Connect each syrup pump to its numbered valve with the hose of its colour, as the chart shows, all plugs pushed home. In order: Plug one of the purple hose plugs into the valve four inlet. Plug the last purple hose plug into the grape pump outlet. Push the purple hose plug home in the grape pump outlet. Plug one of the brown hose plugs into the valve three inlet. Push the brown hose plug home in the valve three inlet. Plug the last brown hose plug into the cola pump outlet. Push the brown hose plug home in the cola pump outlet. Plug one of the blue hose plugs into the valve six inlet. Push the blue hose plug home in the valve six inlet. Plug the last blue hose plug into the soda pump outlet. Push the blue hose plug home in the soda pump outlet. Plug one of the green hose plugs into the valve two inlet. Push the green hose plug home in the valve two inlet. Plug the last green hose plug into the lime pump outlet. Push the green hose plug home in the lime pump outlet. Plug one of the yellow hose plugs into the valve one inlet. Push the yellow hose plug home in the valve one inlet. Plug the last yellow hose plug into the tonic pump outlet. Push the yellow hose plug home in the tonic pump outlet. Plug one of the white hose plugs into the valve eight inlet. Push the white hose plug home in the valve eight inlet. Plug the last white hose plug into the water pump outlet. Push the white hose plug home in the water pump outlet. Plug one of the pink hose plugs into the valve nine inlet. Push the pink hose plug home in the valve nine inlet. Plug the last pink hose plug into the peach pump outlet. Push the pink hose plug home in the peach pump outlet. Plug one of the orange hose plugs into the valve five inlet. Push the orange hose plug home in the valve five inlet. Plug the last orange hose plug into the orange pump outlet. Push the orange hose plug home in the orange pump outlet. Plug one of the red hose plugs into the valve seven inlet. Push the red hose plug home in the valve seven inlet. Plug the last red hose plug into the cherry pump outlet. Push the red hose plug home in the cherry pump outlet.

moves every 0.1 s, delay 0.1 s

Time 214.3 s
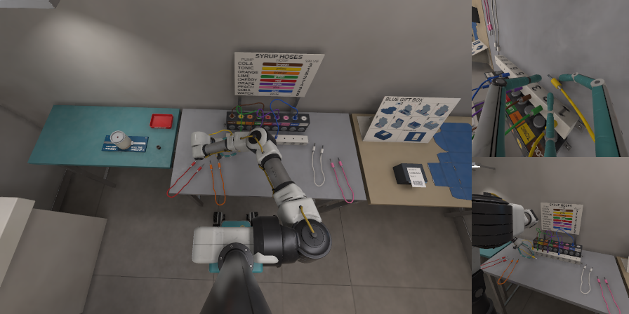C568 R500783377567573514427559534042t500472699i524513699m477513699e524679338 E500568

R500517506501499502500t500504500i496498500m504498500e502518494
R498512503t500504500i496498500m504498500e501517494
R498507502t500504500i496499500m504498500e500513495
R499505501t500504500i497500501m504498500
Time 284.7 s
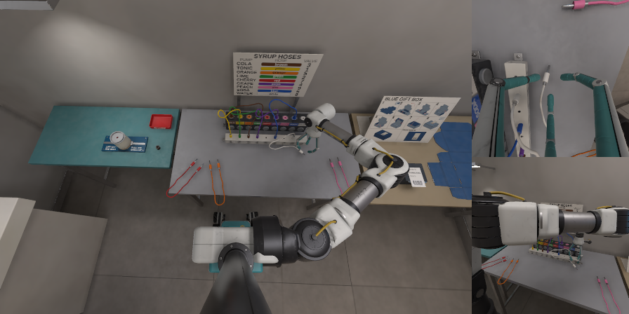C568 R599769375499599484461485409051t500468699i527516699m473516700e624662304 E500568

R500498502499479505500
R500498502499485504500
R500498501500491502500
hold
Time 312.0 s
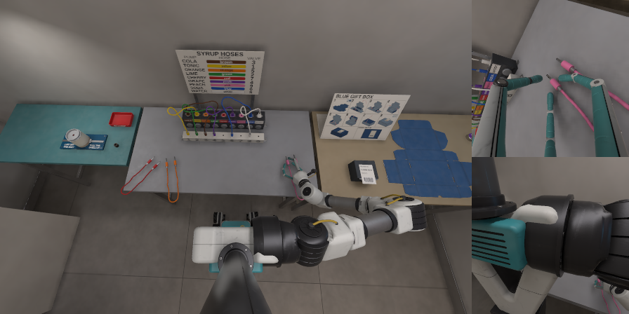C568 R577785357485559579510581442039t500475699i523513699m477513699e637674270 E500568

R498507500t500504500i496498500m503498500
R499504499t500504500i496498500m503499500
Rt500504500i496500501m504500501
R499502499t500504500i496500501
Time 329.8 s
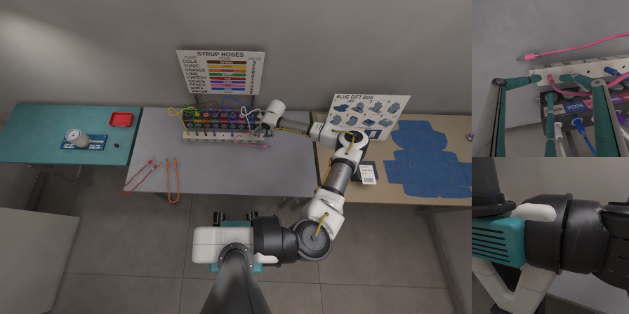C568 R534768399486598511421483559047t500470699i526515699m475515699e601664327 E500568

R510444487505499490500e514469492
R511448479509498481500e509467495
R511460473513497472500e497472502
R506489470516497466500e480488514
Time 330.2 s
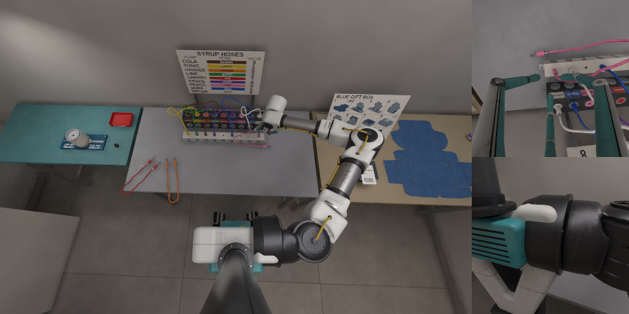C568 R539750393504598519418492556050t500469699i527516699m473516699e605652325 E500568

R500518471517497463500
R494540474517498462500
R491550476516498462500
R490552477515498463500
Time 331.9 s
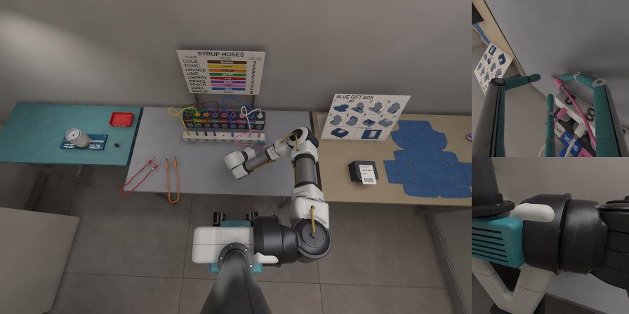C568 R542781378567558547427539556048t500470699i527516699m473515699e564680339 E500568

R499515519489497497500t500505500i496498500m504498500e496513497
R497512513t500505500m504498500e497515496
R497510508t500505500i497499501m503498500
R498508505t500505500i498501501m503498500
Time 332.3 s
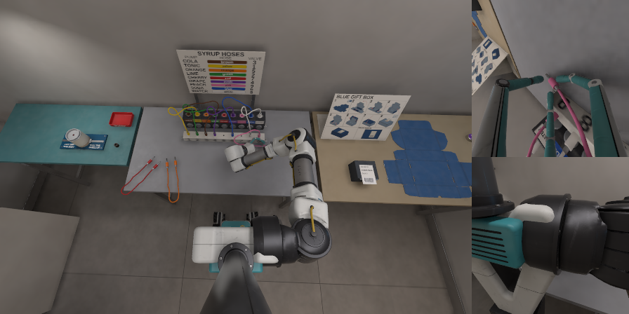C568 R542785384568561541427549548031t500478699i518508698m479512699e562682339 E500568

R499507504t500505500i498502502m503500501
Rt500505500i498503502m503501501
R500504502t500505500i498502502m503502501
Rt500505500i502505501m499505501
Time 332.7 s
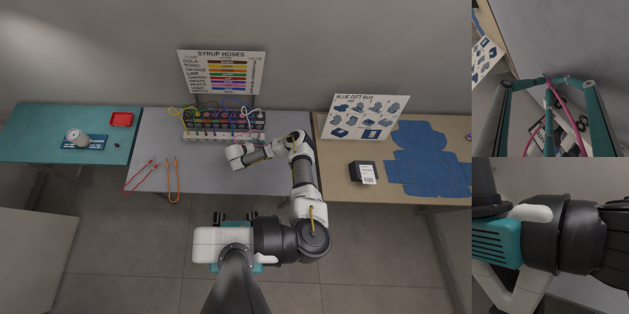C568 R542787386567562541426549547015t500485699i511502699m485504699e562684340 E500568

R501504501t500505500
Rt500502499i496502499m503503500
Rt500506497i490498497m511499497
Rt500511495i484494494m518495494
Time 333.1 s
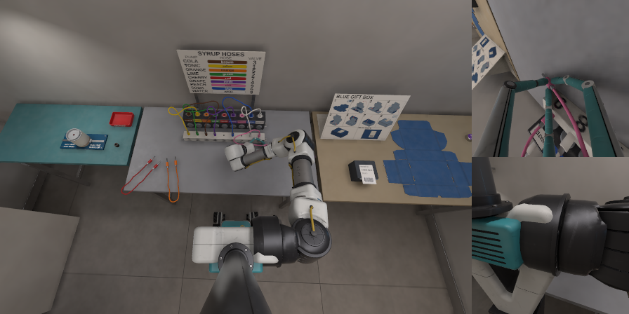C568 R542787386567561542426549547012t500488700i510502698m485504699e561684340 E500568

R501503501t500513495i483494493m519495493
Rm519496494
hold
R501502501t500505498i492497497m510498497
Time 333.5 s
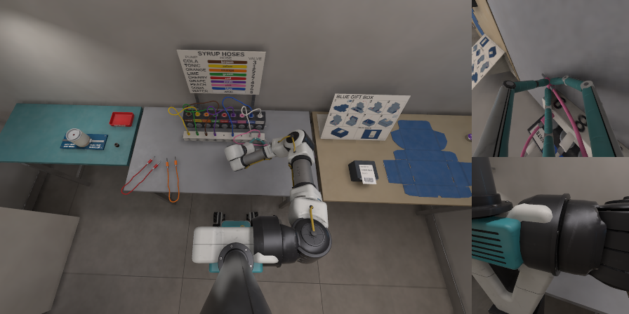C568 R542787386567561542426548547009t500490698i508501698m486502698e561684340 E500568

R501500501t500499500i500499500m499500500
R501499501i501501500m499501500
Rt500499500i501501500m498502500
R502497498t500499500i502502500m498503500
R501494495t500498500i502502500m496503501
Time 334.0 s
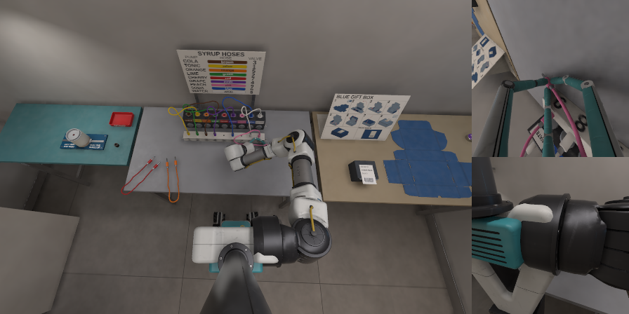C568 R542787386567561541427549547012t500487698i510501698m485501698e561684339 E500568

R501491492t500491500i511509500m491510501
R499488489t500485501i516513501m486514502
R499487488t500485501i514511501m489511501
R499487488i510507501m496505501
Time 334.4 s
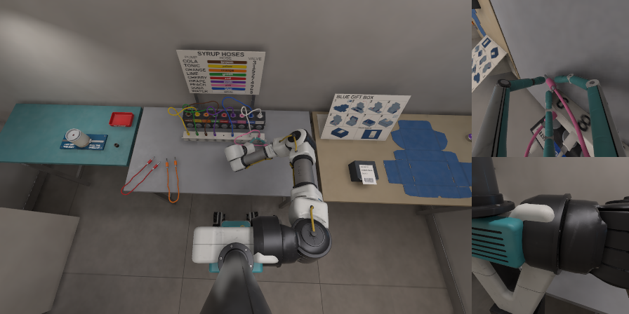C568 R542785383567561541427549547041t500474699i522512699m473514699e563682339 E500568

R500487489500500499500i504503500
R499487489t500499500i501501500
R499489490i499500500
hold
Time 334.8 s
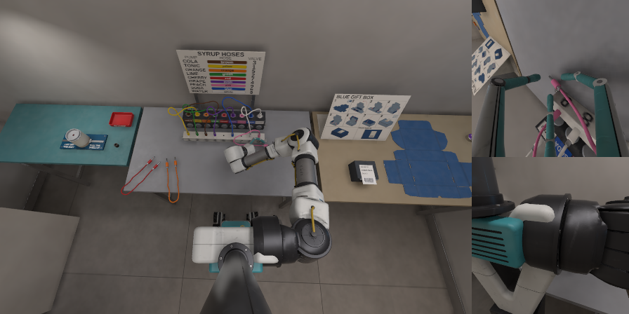C568 R542781380568561541427549547052t500469699i529516699m472516700e565680339 E500568

hold
hold
hold
R501498498502497503500
R504498498504494507500
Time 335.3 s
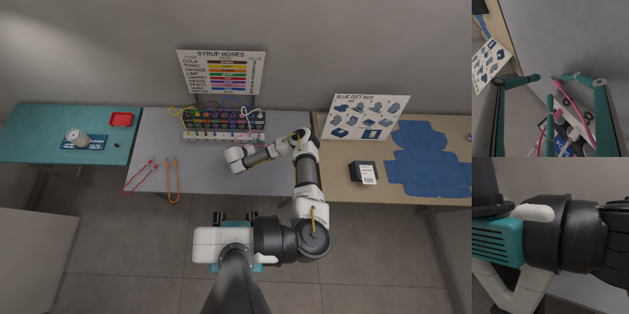C568 R542780379568561541427549547051t500469699i528516699m472516700e565680339 E500568

R508498497507491511500
R510498496508490513500e544492489
R509499496507490513500e545498485
R506498496506491511500e541501484
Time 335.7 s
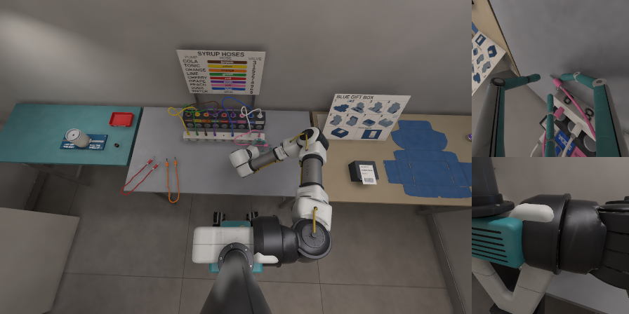C568 R544779379558564550419539543051t500469699i528516699m472516700e575678337 E500568

R503499497
hold
R499499500501499501500
hold
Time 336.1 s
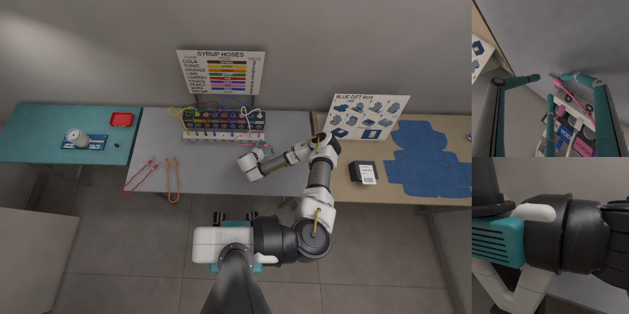C568 R544780379547567558412528539051t500469699i528516699m472516700e583678334 E500568

hold
R499498499
R499502501500498501500t500505500i496498500m505497499e507503496
R500508506499496502500e514509491
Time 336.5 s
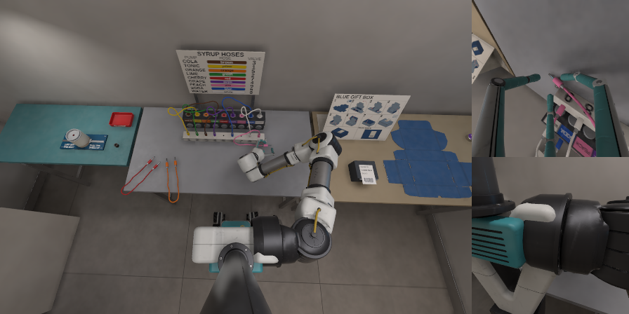C568 R544780379546567558412528538049t500470699i527516699m473515700e584679333 E500568

R500513511499494503500t500505500i496498500m505497500e517515487
R498515513500495503500t500505500i496498500m504498500e514520486
R496513512i496498500m504498500e509520488
R495510509500498501500t500505500i496497500m504498500e504519490
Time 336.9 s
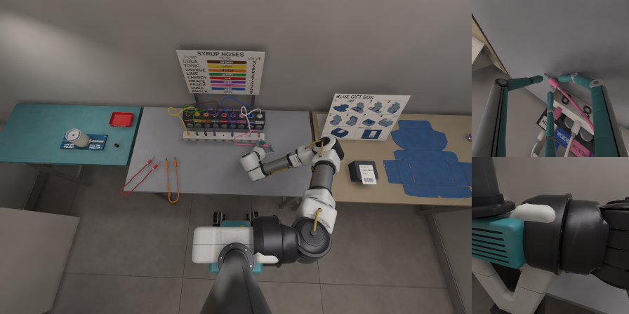C568 R544784383541569560409526534036t500476699i522513699m479512699e588682330 E500568

R496506507t500504500i496497500m504498500e503515492
R497503504t500504500i496498500m504498500e504511493
R498502502t500504500i497498500m504498500e503509494
R498501501t500504500i497498501m504498500
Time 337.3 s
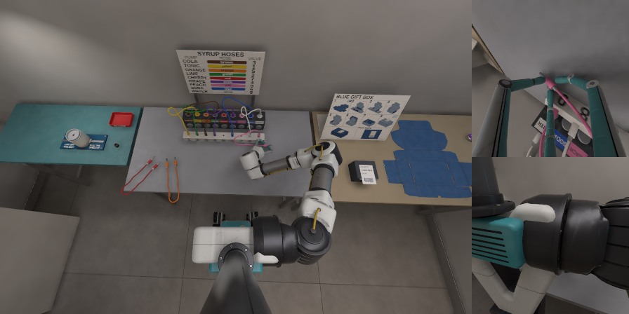C568 R542787386540569560409525532023t500483699i515509699m484509699e589689327 E500568

Rt500504500i497498501m504498500
Rt500504500i497498500m504498500
Rt500501500i500501500m500499500
Rt500504498i493496497m507496497
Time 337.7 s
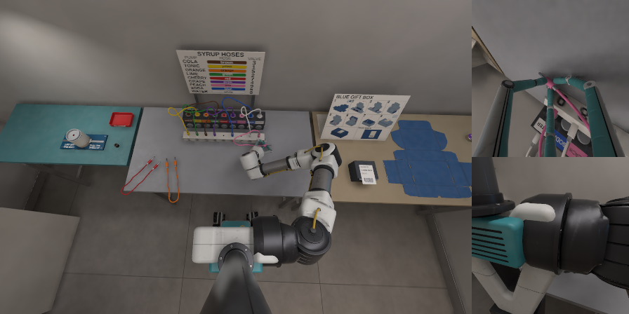C568 R542787386540569560409525532017t500486700i513507700m487508700e589690327 E500568

Rt500510496i486492494m514492494
Rt500512496i484491494m516491494
Rt500507498i487495496m512494496
Rm513494495
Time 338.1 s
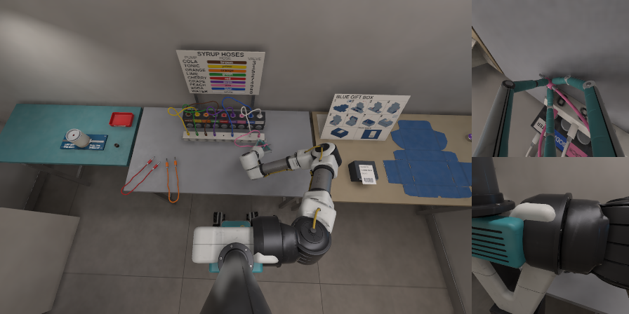C568 R542787386540569560409525532012t500489698i511505699m487507699e589690327 E500568

hold
hold
R500497498
R501495496i487497495m514494495
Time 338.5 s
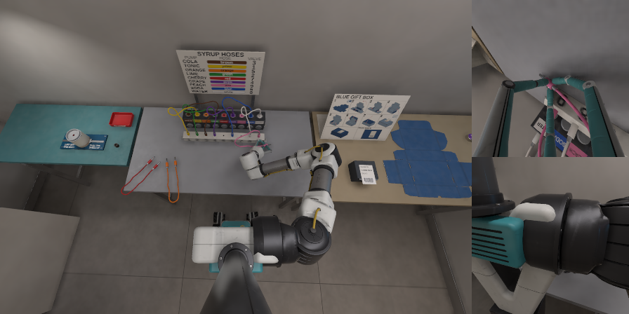C568 R542787386540569560409525532012t500489698i511505699m487507699e589690327 E500568

R500489497
R498482498
R495472501501502502500
R493463503502505504500i487498496
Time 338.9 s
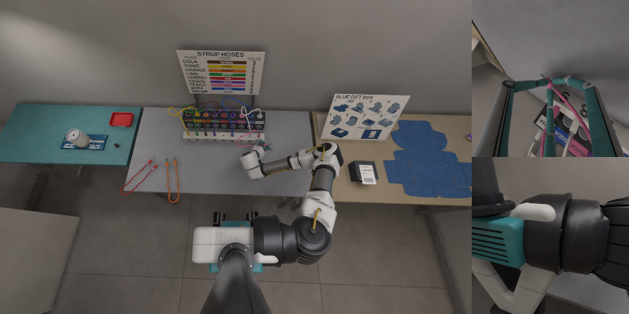C568 R542784385540569560409525532012t500490698i511505698m487507699e590688327 E500568

R488453503503510507500e505482505
R484444502505514510500t500504499
R478437500507519513500i486498496m515494495
R475433498508522516500
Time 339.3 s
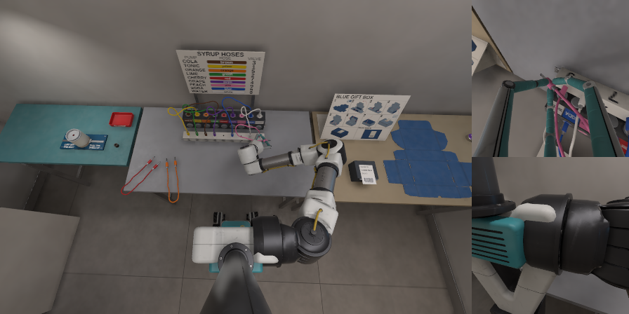C568 R539768386541570558411515543012t500489698i511506699m487507699e592683328 E500568

R474432496509526518500e492490508
R473432496509528519500i486497495e489488510
R473432496510530520500e485476515
R473432496511532520500e482461519
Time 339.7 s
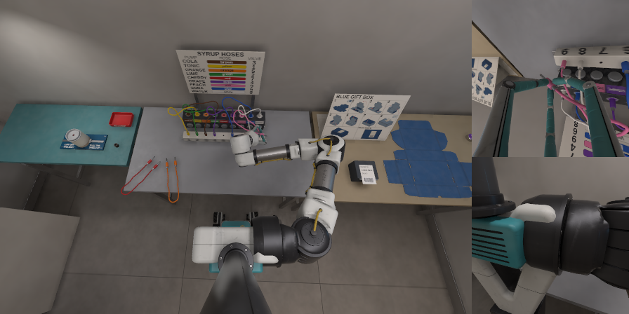C568 R529743385542574552431489571012t500490698i511506699m488507699e588678332 E500568

R473433496511533520500t500503499m516494494e479448521
R474435499511533519500t500504499i484497495m517493494e479439519
R474439508511534519500t500503499i485498495m516493494e474437517
R473445520512534518500t500504499i484498495e472436513
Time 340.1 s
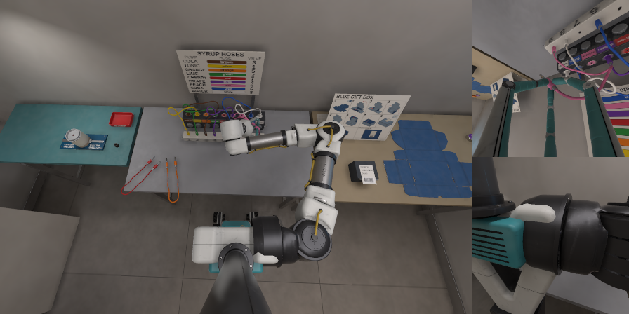C568 R521722385543578546466466588012t500490698i511506699m488508699e580659339 E500568

R473458536512535518500t500503499i485498495e468440510
R475469550512535517500e461446508
R476477559512535517500e456454506
R477480564512534516500t500504499i483498494m518492493e455471505
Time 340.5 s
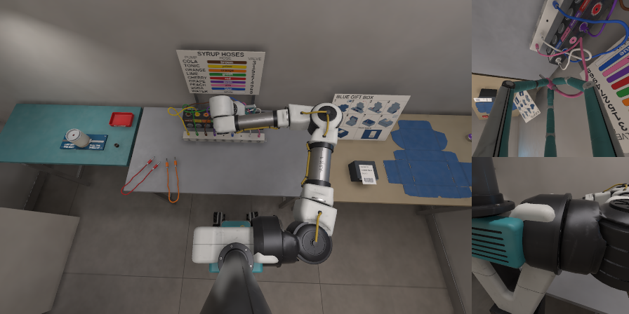C568 R514712396545580540505453588012t500490698i511506699m488508699e571645342 E500568

R477482566512533516500t500506498i481497493m520491492e451490506
R478488565512532514500t500507498i479496492m521490491e446507506
R480506558512529513500e446519506
R484528546511527511500m520491492
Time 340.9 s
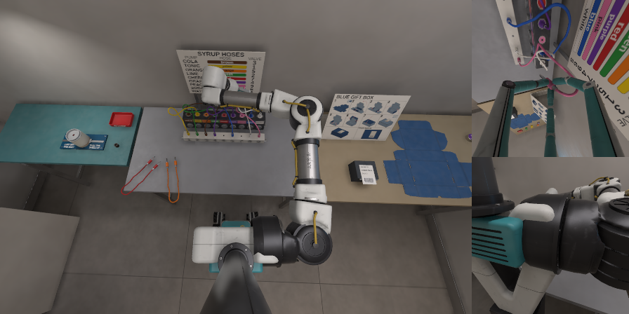C568 R507707418545583532546448572011t500490698i510506699m488508699e554638343 E500568

R490548529510524509500m520492492
R495561514509521507500t500506498i479496492
R499567504506514504500
R500566500504507502500t500503499i482497493m517493493
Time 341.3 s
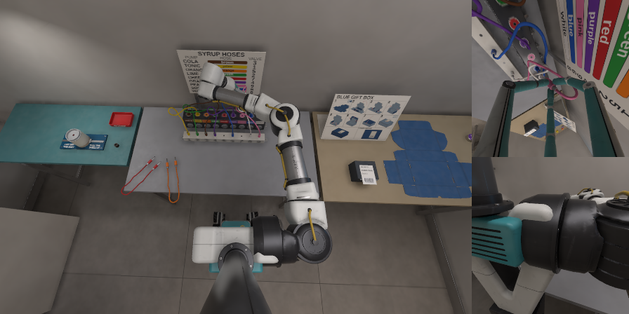C568 R504723427545585528569448550011t500490698i510506699m488508699e540649344 E500568

R500559498t500501500i485498495m515495495
R500550498
R499538498m518493493
R499528498
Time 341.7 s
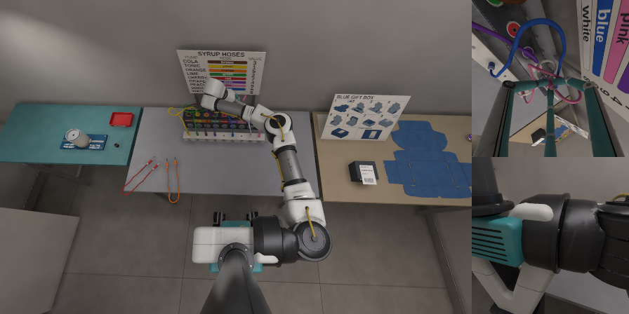C568 R504742427545585528571447546012t500489698i510506699m487508699e537662343 E500568

R499517498i486497495m518494493
hold
R499502499t500507498i489493496m513493496
hold
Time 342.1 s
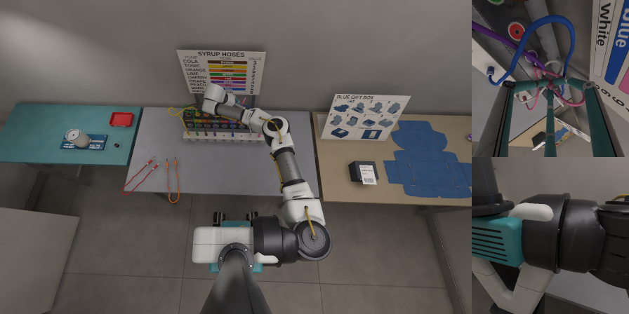C568 R504748427545585528571447546012t500489698i510506699m488507699e536667343 E500568

Ri488494496
hold
R500500498501500500500t500507498m514493495
R501503497502500500500
R503506497504500499500
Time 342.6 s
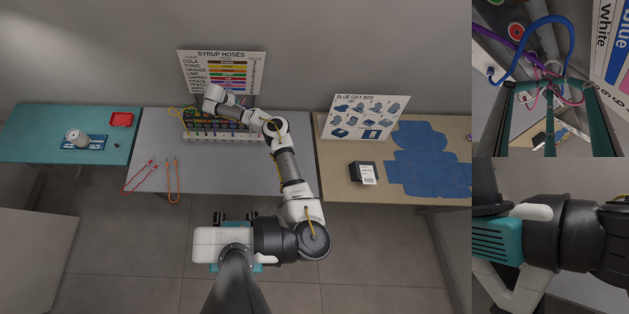C568 R504748427545585529571447546011t500490698i510504699m487507699e536667343 E500568

R503508497504500498500
R503508497504500498500
R501507498
R500507499
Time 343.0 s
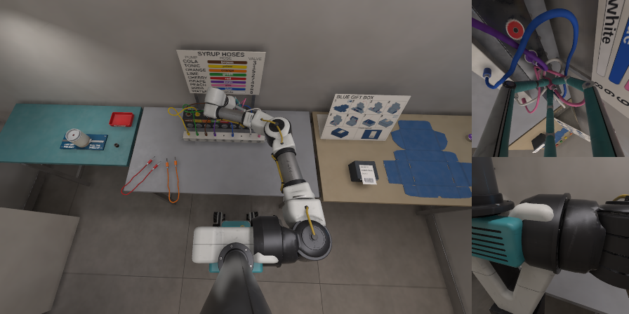C568 R505751427546583532570444544011t500490698i510504699m487507699e538669343 E500568

R500507499
hold
R500503498
hold
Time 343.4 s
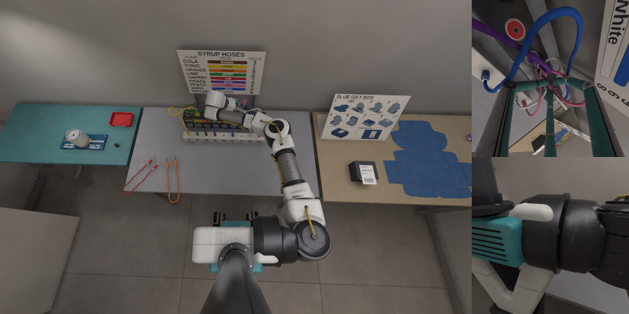C568 R506753427546582533570443543011t500490698i510505699m487507699e538670342 E500568

hold
hold
R499503499t500509497i485493494m516491494
R499506499t500510496i484492493m518490493e494502499
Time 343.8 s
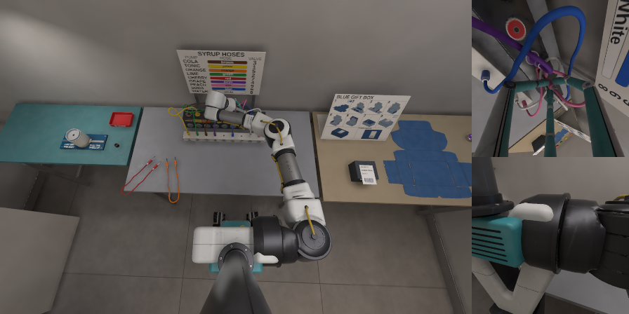C568 R506754427546582533570443543011t500490698i510505699m487507699e538670342 E500568

R498509499i483492493
R498510498t500511496i481490492m521488491
R498510498t500513495i479489491m523486490
Rt500514495i476487490m525485489
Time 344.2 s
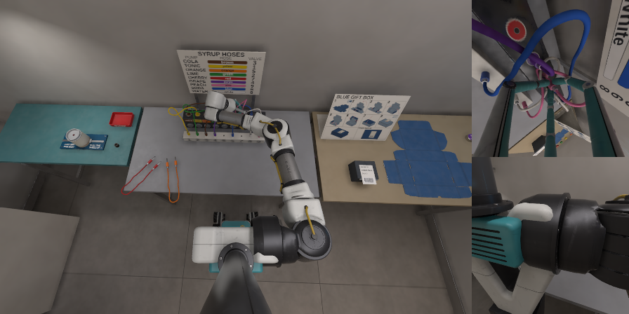C568 R506755428546582533570443543010t500492697i510505699m488508699e537671343 E500568

hold
hold
hold
hold
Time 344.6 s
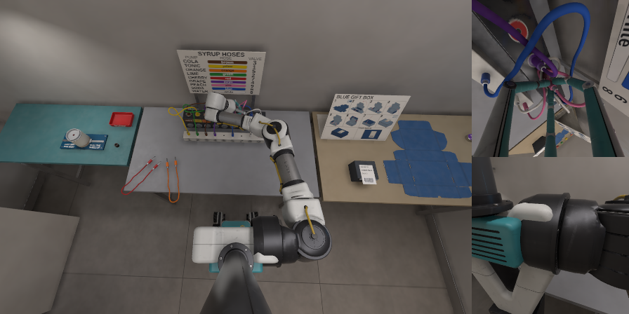C568 R505756428546582533570443543009t500493697i510505699m488508699e537672343 E500568

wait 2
R499501499t500511496i479489491m522486490
R500499499499500501500t500502499i490495496m512492495
R501498500495500506500t500492502i502502500m500499499
R504497502490499512500t500489502i506504501m496501500
